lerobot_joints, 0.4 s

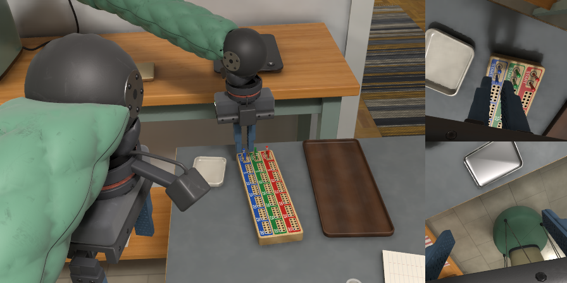R joints 74 21 -80 111 -103 99 -92, 634 95 246, 0 0 -100, 0 -100 0, 110. L joints 44 71 -60 98 74 -78 132, 692 581 60, 0 0 -100, 96 29 0, 14. Torso joints 775. Camera 799 -200 626, -18 80 -57, 98 18 -5
{"right_j1.pos": 74.1, "right_j2.pos": 21.0, "right_j3.pos": -80.0, "right_j4.pos": 111.3, "right_j5.pos": -102.9, "right_j6.pos": 99.0, "right_j7.pos": -92.0, "right_grip.pos": 100, "left_j1.pos": 43.9, "left_j2.pos": 71.2, "left_j3.pos": -59.9, "left_j4.pos": 97.6, "left_j5.pos": 73.9, "left_j6.pos": -77.8, "left_j7.pos": 131.5, "left_grip.pos": 12, "t1.pos": 775.5}

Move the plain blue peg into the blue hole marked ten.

{"right_j1.pos": 74.0, "right_j2.pos": 20.9, "right_j3.pos": -80.0, "right_j4.pos": 111.2, "right_j5.pos": -102.9, "right_j6.pos": 99.0, "right_j7.pos": -92.1, "right_grip.pos": 100, "left_j1.pos": 43.2, "left_j2.pos": 70.6, "left_j3.pos": -60.1, "left_j4.pos": 96.7, "left_j5.pos": 73.4, "left_j6.pos": -76.8, "left_j7.pos": 131.2, "left_grip.pos": 12, "t1.pos": 775.5}
